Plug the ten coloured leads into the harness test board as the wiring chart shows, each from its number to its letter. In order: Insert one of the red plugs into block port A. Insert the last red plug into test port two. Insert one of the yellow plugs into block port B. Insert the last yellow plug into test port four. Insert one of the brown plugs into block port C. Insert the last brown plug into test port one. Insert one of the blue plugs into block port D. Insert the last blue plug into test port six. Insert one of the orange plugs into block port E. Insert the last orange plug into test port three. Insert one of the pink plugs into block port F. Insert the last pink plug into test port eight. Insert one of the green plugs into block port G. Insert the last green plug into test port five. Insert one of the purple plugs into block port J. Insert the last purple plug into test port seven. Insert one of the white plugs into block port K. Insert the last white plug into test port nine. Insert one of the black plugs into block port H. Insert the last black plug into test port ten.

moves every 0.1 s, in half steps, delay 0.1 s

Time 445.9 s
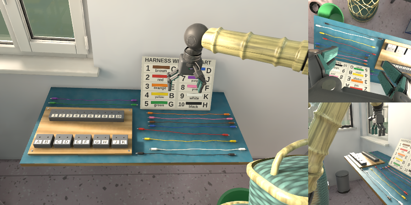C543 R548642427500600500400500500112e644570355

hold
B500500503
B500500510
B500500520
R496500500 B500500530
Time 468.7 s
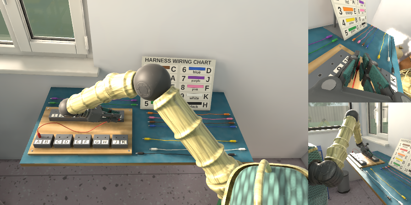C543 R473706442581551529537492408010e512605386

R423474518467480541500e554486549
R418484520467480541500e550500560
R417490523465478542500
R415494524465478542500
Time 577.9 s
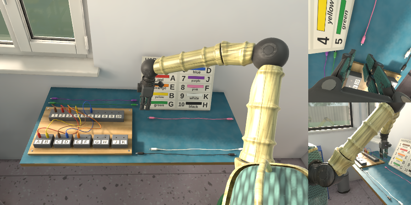C543 R513704461496600500506500400032e612590418

R561562501499502498500
R546550501
R526534500
R513522499e503506507
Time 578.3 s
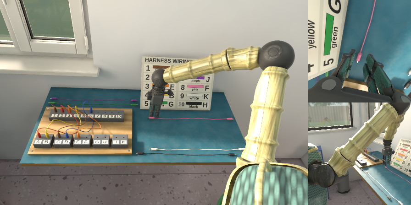C543 R526716462497600500504500400032e619593419

R504508500e502504504
R502502499e500502500
Re497500499
hold
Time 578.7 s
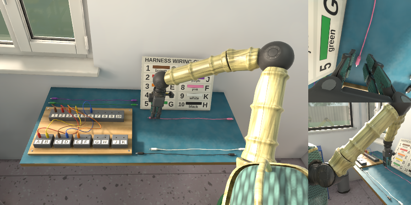C543 R527718462497600500504500400032e620594420

R500500500502502499486
R500504500
R497506499499500498500
R497512499498500496500
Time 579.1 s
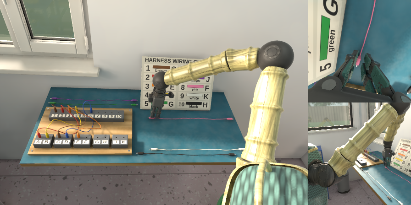C543 R527719462497600500503501400018e619593420

R498520501500500496500
R500522500
R499520498e491508510
R499514498e495508509
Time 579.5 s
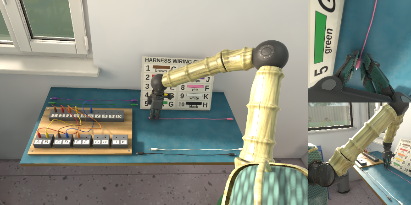C543 R526723462500600500503500400018e615594421

R500508500e495504504
R500504500e498502501
R499500498e498502501
hold
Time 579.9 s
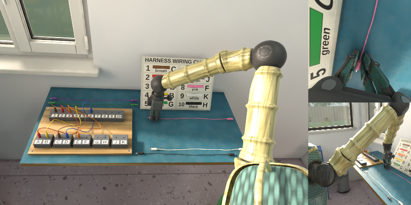C543 R526725462500600500503500400018e615595422

R500498500500500500482
hold
hold
R499500498
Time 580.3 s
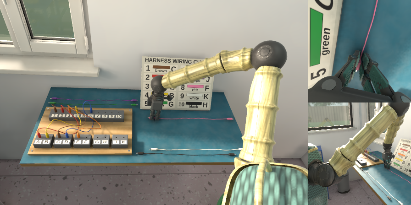C543 R526725462500600500503500400011e615595422

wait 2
R499492498501500497500
R497484497
R485470491506496493500
R477458486511490489500e463466472
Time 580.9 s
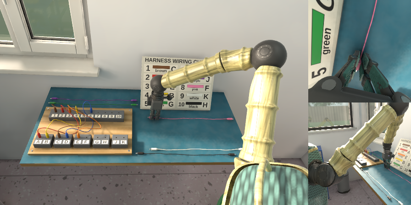C543 R526723462501600501503501400011e614594421

R464444476515484483500e440450458
R453434469519480477500e416438441
R439426462526476472500e391432423
R432426454530472468500e378434411
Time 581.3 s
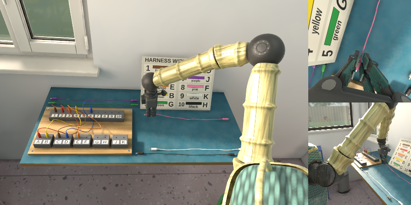C543 R519712457511599512515510402011e601583412

R425430448531470466500e366442403
R417438445531470464500e362456398
R411450441533470463500e357470392
R407464436533468463500e355484388
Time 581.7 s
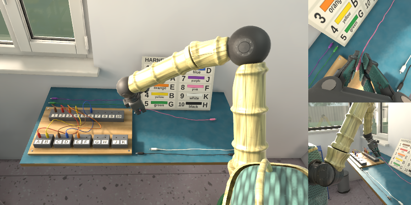C543 R503697447529588538540525412011e574571391

R404476433533468465500e357498387
R401486432533468465500e359514387
R400492428533468463500e365526386
R399496426533468463500e374536385
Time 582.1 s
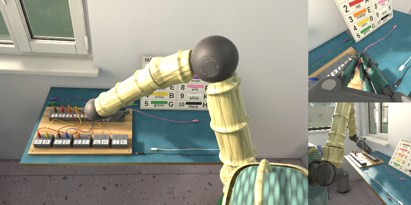C543 R482691432538565566567530432011e544570366

R399496426533468465500e393544416
R404500427533468465500e412550458
R414512436531468466500e423558497
R421526443531468466500e428566518
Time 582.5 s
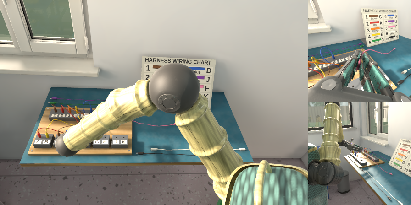C543 R460690416533536587587523457011e520579349

R433538458530470468500e428570518
R451544475527476472500e435568511
R470546495521480478500e451560522
R483546511516484485500e461550522
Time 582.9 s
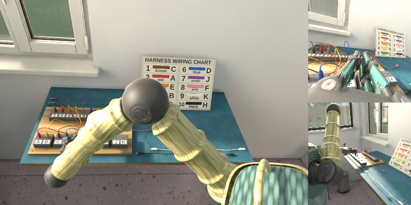C543 R446697406519509598598507480011e505594351

R495534524509490490500e475532512
R499520524504496494500e486520508
R499508520501498497500e496510510
R500502515
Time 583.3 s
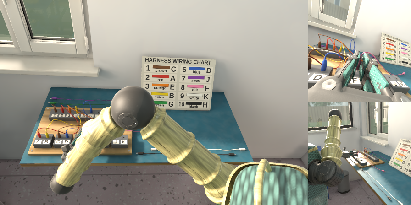C543 R443704408512500599599500488011e499602354

R500500511
hold
hold
R502500499
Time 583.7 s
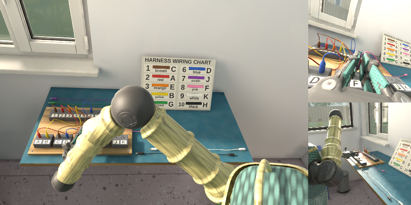C543 R443705411511500599599500489011e499602355

R502504499503500501500
R500508500
R500512500
R501510502
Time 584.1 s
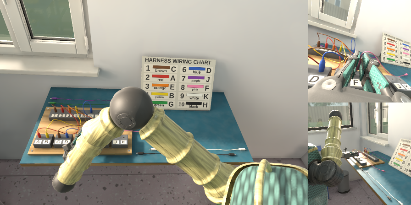C543 R443706411511499599599500489011e498603355

R503510501502500499500
R500510500
R499510498
R500510500
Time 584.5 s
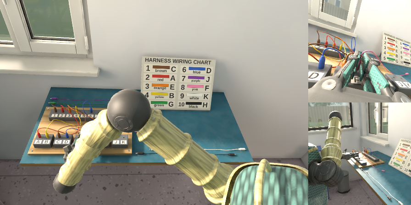C543 R443709411511498599599500489011e497605355

R501510502
R501512502
R501512502498500501500
R501514502e498508512
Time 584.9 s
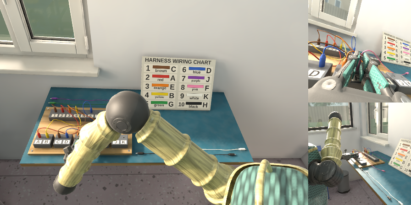C543 R443710411511497599599501489011e496606354

R501516502
R501518502
R501514502
R501518502
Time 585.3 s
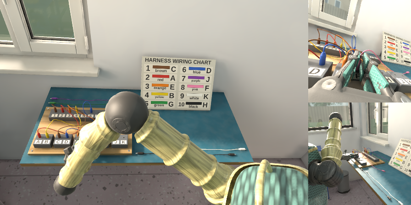C543 R443711411511497599599501489011e495607355

R501520502
R499502503497500499500
hold
R501500502
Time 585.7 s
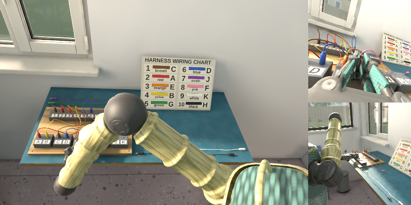C543 R443711411511496599599500489011e494608354

hold
hold
hold
R501500502498500501500
hold
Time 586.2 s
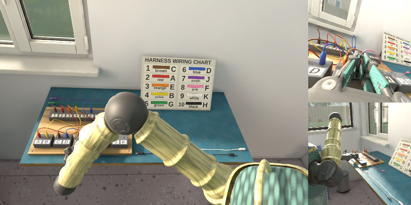C543 R443711411511497599599501489011e495607354

R501498502
hold
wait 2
R501498502500500500510
R501498502500500500507
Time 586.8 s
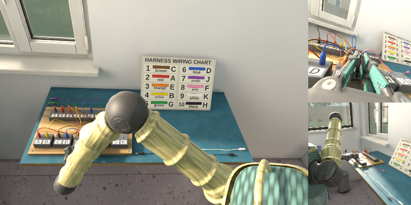C543 R443711411511498599599501489011e495607355

hold
hold
R500498496
R499494492500502500500
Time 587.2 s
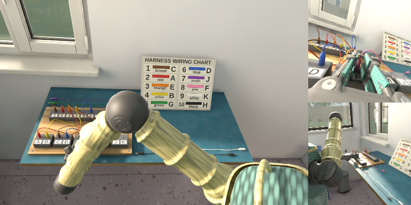C543 R443711411511498599599501489018e496606355

R499484487500504500500
R498468486498508501500
R504450488495514504500e522470502
R512436493493522505500e532462511
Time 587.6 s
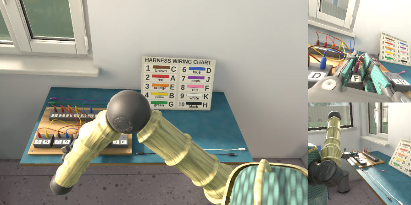C543 R443706409516499599599501484018e497604353

R527430502493528505514e538460515
R544434512491534506500e542462524
R564444526490538506500e547464537
R584464537489540509500e545466531
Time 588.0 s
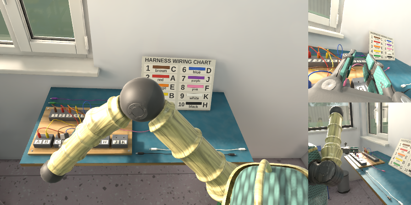C543 R450692410536506593593504463032e505596357

R600482544489542509500e539468512
R609490546490542506500
R616496548490542506500e538472515
R620500551489542509500e541472520
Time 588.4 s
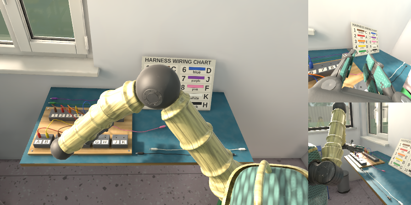C543 R472688420561516577578505437032e515589362

R618500547489542509500e551478546
R616504546490542508500e559484567
R615516550490538506500e560492573
R611528546491532506500e554498569
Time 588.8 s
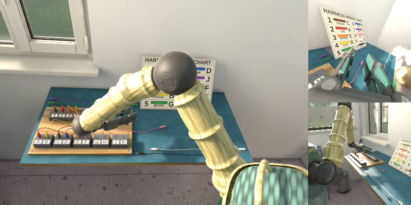C543 R497688430580526554555503417032e525583371

R605540542493526505500e546504566
R600554539495520504500e536512563
R592568536496514502500e526520559
R581572530e515526552
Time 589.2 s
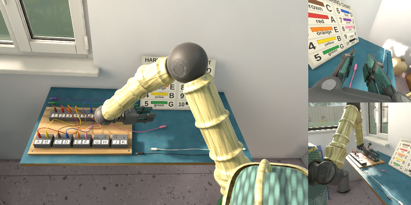C543 R520698440587531538540500408032e535584385

R565566523498502501500
R550556517
R535544512
R519528505
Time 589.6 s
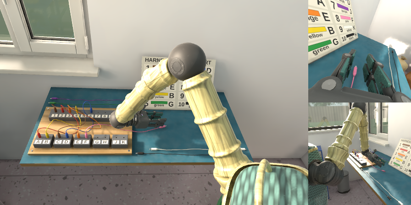C543 R533712445588532536538499407032e537589395

R507516501
hold
hold
hold
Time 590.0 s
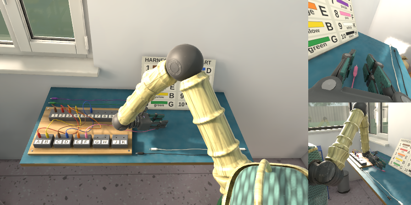C543 R534715446588532536538499408032e536592397

R500506500500500500486
R500514500e497508510
R499522498503500501500e494514511
R499526498e489516511
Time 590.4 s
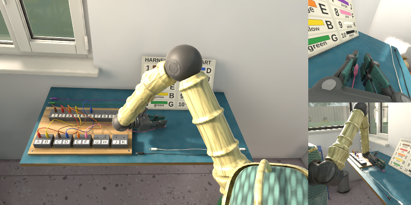C543 R534717446588532536538500408018e535593398

R499522498
R500514500
R500506500
hold
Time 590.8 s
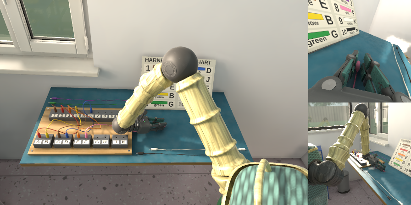C543 R534721446588532536538501408018e533596399

R499500498500498500482
hold
hold
hold
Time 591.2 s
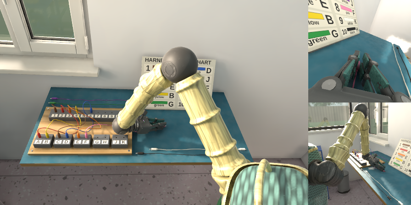C543 R534722445587532537539501408011e533596399

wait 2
R498492501498500501500
R496482502497500503500
R486466503493498509500
R474452506488494513500
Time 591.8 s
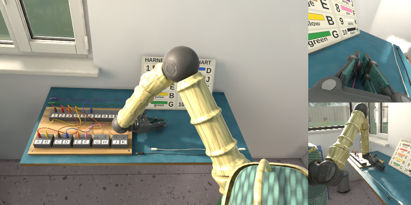C543 R534720446587533537539500408011e535594399

R459436510482490520500e579450498
R446426515474486528500e604448506
R434426523469484534500e615460518
R421432528464482538500e614478531
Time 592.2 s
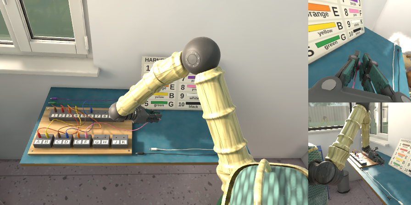C543 R527709447580547537544495410011e551584399

R410446532463480541500e600500546
R404462535462480544500e583522557
R400478536462480544500e566540566
R397490539462480544500e549556573
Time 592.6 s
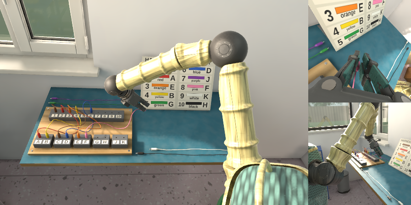C543 R506695454554580527561486422011e571583408

R394496541460480544500e535568576
R395502540462480544500e523576577
R397508539462480544500
R401518538462480545500
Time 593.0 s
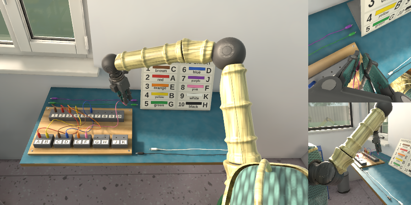C543 R484693462524597507576486436011e578597423

R417530529463482543500
R434538518467484537500
R454540504475488529500
R470540489481492523500
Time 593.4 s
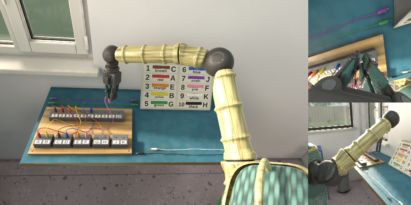C543 R466699468497598481587494451011e577615436

R487532477489494515500
R497524476493496509500
R501512476
R500504483
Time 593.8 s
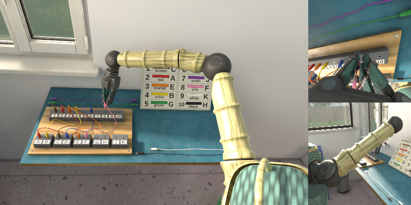C543 R462706465486595471590500456011e580623441

R501500491
R500502496
hold
hold
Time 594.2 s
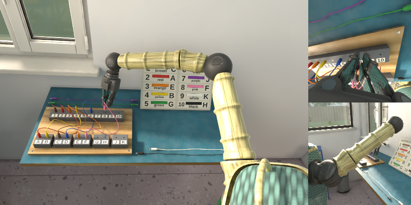C543 R462706462486595471590500456011e581622441

hold
R499502498
R499508498501498502500
R499512498e502512506
R499512498501498502500
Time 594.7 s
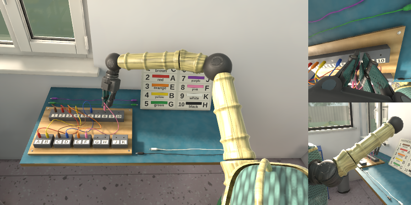C543 R462707462486595471590500456011e581623441

R500510500
R498508501
R499508498
R499508498
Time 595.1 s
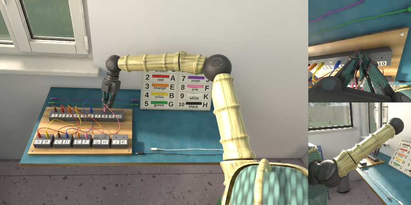C543 R462710462485594471590501457011e581625442

R499510498
R499512498
R499514498
R499516498
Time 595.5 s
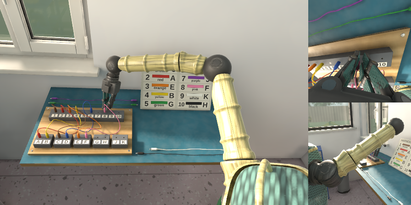C543 R462711462485594471590501457011e581625442

R499518498
R499520498
R499522498
R499520498
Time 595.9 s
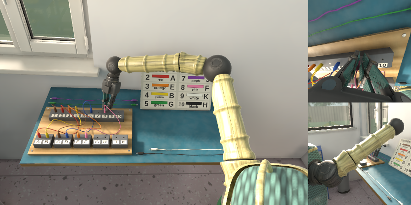C543 R462712462485594470590501457011e581626443

R499522498
R499526498
R498502501501500497500
hold
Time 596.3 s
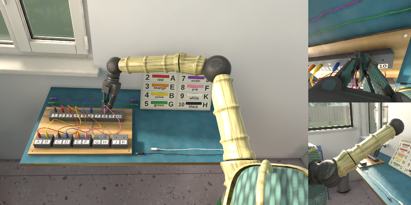C543 R462712462484594470590502457011e581626443

hold
R499500498
hold
hold
